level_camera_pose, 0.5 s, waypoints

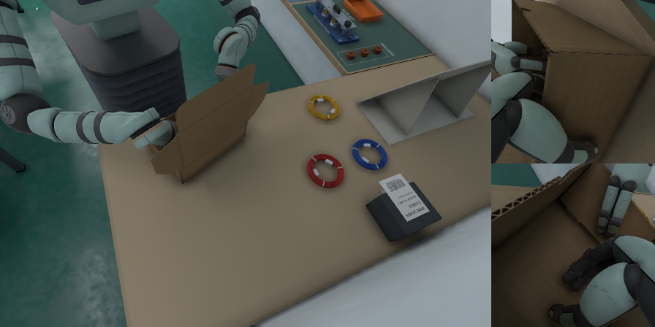R -101 613 399, 0 100 0, 73 0 68, 24, tips 12 20 104, 18 57 105, 4 57 105. L 2 593 496, 41 84 -36, 70 -4 71, 31, tips 13 -19 104, 17 -64 105, 4 -62 105. Base. Camera 628, 9 86 50, 99 -10 0
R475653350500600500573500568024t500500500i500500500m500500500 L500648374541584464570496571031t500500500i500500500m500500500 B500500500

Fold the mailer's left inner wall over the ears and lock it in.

R475655350500600500573500569021t501503500i500500501m500501500 L502649375534583456570509571006t500491499i500511499m500505499
